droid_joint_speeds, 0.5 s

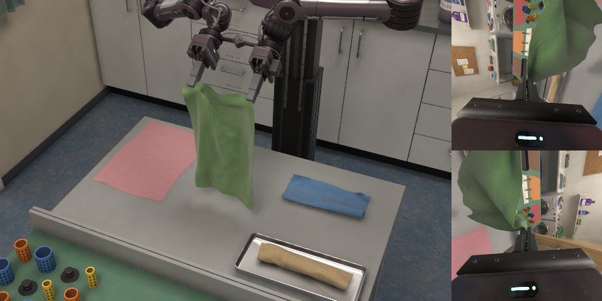R joints 43 30 -45 114 -60 -77 21, 586 -83 1235, 83 0 -56, 56 -1 83, 2. L joints 86 37 -89 114 -68 -57 64, 587 88 1235, 83 -1 -56, -56 0 -83, 2. Torso joints 943. Base. Camera 1770 570 2069, -71 -33 -62, -42 91 -1

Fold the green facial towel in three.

[0.14, 0.12, -0.20, -0.08, 0.21, 0.14, -0.05, 1.00, 0.00, 0.07, -0.07, -0.06, 0.26, 0.03, -0.23, 1.00, 0.000, 0.000, 0.000, 0.000]
